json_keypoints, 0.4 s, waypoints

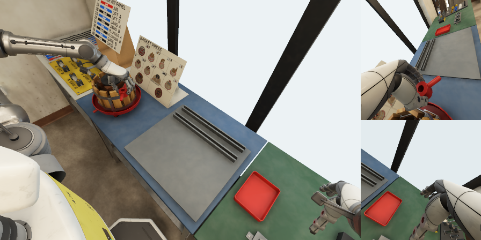R 558 -359 305, 0 0 -100, 100 0 0, 104, tips 9 -10 133, 25 112 135, 7 113 135, -11 113 131. L 480 475 211, 0 0 -100, -71 71 0, 33, tips 14 -25 134, 26 -75 135, 7 -74 135, -11 -46 61. Base. Camera 211 -175 782, 47 44 -77, 71 -70 3
{"right": {"points": [558.3, -359.2, 425.0, 496.1, -359.4, 305.2, 619.8, -359.4, 304.8], "thumb": [8.8, -10.0, 133.1], "index": [24.9, 112.3, 134.9], "middle": [6.5, 112.7, 135.3], "ring": [-11.4, 113.1, 131.3]}, "left": {"points": [480.1, 475.8, 331.1, 461.2, 494.1, 211.0, 499.1, 456.3, 211.2], "thumb": [14.4, -25.0, 133.8], "index": [25.7, -74.7, 135.0], "middle": [6.6, -74.5, 135.3], "ring": [-10.6, -46.4, 60.6]}, "base": [0.0, 0.0, 0.000]}

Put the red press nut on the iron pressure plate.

{"right": {"points": [558.0, -359.7, 425.0, 495.9, -359.7, 305.2, 619.6, -359.7, 304.9]}, "left": {"points": [486.9, 524.6, 361.5, 468.6, 531.2, 241.4, 506.3, 518.6, 241.6], "thumb": [13.4, -52.0, 125.8], "index": [23.9, -60.9, 131.1], "middle": [6.2, -61.4, 130.8], "ring": [-10.6, -46.5, 60.6]}}
